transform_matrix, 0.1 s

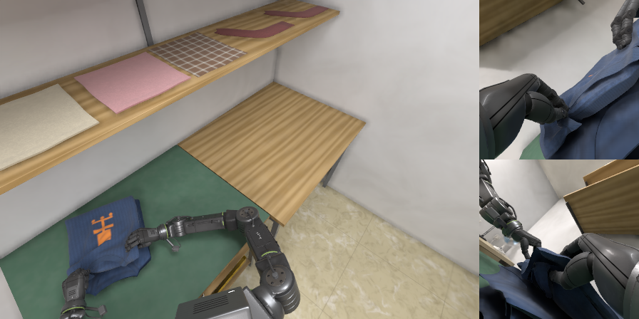R 548 81 864, 22 88 -42, 10 41 91, 5, tips 13 31 103, 17 49 105, 4 48 105, -10 45 102, -24 45 92. L 573 236 856, 66 -22 -72, -68 23 -70, 0, tips 12 -35 105, 18 -40 104, 2 -42 107, -11 -39 102, -24 -40 92. Base. Camera 45 -16 1766, 49 -44 -75, -65 -76 2
right matrix: -0.971 0.096 0.217 0.548 0.237 0.410 0.881 0.081 -0.005 0.907 -0.421 0.864; gripper: 0.005; thumb: 0.013 0.031 0.103; index: 0.017 0.049 0.105; middle: 0.004 0.048 0.105; ring: -0.010 0.045 0.102; little: -0.024 0.045 0.092
left matrix: -0.318 -0.679 0.662 0.573 -0.948 0.229 -0.220 0.236 -0.003 -0.697 -0.717 0.856; gripper: 0.000; thumb: 0.012 -0.035 0.105; index: 0.018 -0.040 0.104; middle: 0.002 -0.042 0.107; ring: -0.011 -0.039 0.102; little: -0.024 -0.040 0.092
base: 0.000 0.000 0.000

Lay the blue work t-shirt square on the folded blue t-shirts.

right gripper: 0.000; thumb: 0.014 0.042 0.099; index: 0.017 0.040 0.102; middle: 0.004 0.044 0.104; ring: -0.010 0.043 0.102
left matrix: -0.318 -0.676 0.665 0.571 -0.948 0.229 -0.220 0.237 -0.004 -0.700 -0.714 0.856; thumb: 0.014 -0.051 0.099; index: 0.017 -0.032 0.101; middle: 0.004 -0.034 0.103
